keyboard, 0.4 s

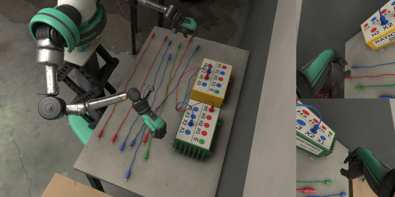R 54 1048 539, 3 96 -28, 82 -18 -54, 10, tips 15 29 124, 15 64 125, 7 44 74, -10 40 66, -21 39 59. L 255 1040 1179, 13 97 21, -99 12 4, 10, tips 15 -29 124, 15 -65 126, 7 -43 74, -10 -40 66, -22 -39 60. Base. Camera 1209, 1 82 58, 100 -1 0

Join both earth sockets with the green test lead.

R> a25 f40 s14 k12 q5 j10 x1 L> a19 f40 w42 i15 e4 x1
